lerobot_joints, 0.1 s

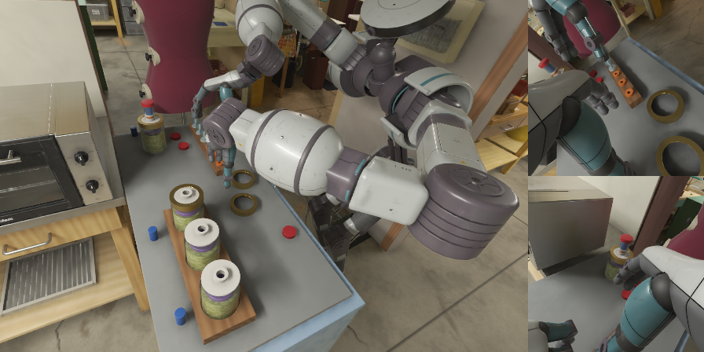R joints 153 26 -113 120 -104 87 -35, 682 -11 226, 22 20 -96, 67 -74 0, 103, tips 21 -4 153, 33 120 155, 9 120 155. L joints 130 54 -100 107 116 -56 -38, 678 136 144, 0 1 -100, -13 99 1, 102, tips 21 3 153, 34 -119 155, 9 -119 155. Torso joints 400. Camera 783 772 673, -27 -71 -64, -96 27 11
{"right_j1.pos": 153.0, "right_j2.pos": 26.3, "right_j3.pos": -113.5, "right_j4.pos": 119.9, "right_j5.pos": -104.5, "right_j6.pos": 87.0, "right_j7.pos": -35.2, "right_grip.pos": 87, "right_thumb_x.pos": 21.2, "right_thumb_y.pos": -3.9, "right_thumb_z.pos": 153.4, "right_index_x.pos": 33.3, "right_index_y.pos": 119.6, "right_index_z.pos": 154.7, "right_middle_x.pos": 8.6, "right_middle_y.pos": 120.4, "right_middle_z.pos": 154.8, "left_j1.pos": 130.2, "left_j2.pos": 54.2, "left_j3.pos": -99.9, "left_j4.pos": 107.1, "left_j5.pos": 116.3, "left_j6.pos": -55.8, "left_j7.pos": -37.7, "left_grip.pos": 85, "left_thumb_x.pos": 21.2, "left_thumb_y.pos": 3.1, "left_thumb_z.pos": 153.4, "left_index_x.pos": 34.0, "left_index_y.pos": -118.9, "left_index_z.pos": 154.8, "left_middle_x.pos": 9.2, "left_middle_y.pos": -118.9, "left_middle_z.pos": 154.7, "t1.pos": 400.1}

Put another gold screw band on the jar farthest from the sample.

{"right_j1.pos": 154.4, "right_j2.pos": 27.5, "right_j3.pos": -112.8, "right_j4.pos": 117.2, "right_j5.pos": -98.0, "right_j6.pos": 91.6, "right_j7.pos": -44.9, "right_grip.pos": 87, "right_thumb_x.pos": 21.4, "right_thumb_y.pos": -4.5, "right_thumb_z.pos": 153.3, "right_index_x.pos": 33.2, "right_index_y.pos": 119.6, "right_index_z.pos": 154.7, "right_middle_x.pos": 8.6, "right_middle_y.pos": 120.4, "right_middle_z.pos": 154.8, "left_j1.pos": 129.5, "left_j2.pos": 53.7, "left_j3.pos": -102.2, "left_j4.pos": 113.2, "left_j5.pos": 111.8, "left_j6.pos": -50.6, "left_j7.pos": -31.6, "left_grip.pos": 85, "left_thumb_x.pos": 20.9, "left_thumb_y.pos": 3.8, "left_thumb_z.pos": 153.8, "left_index_x.pos": 33.4, "left_index_y.pos": -119.4, "left_index_z.pos": 155.0, "left_middle_x.pos": 9.2, "left_middle_y.pos": -118.7, "left_middle_z.pos": 154.7, "t1.pos": 401.0}
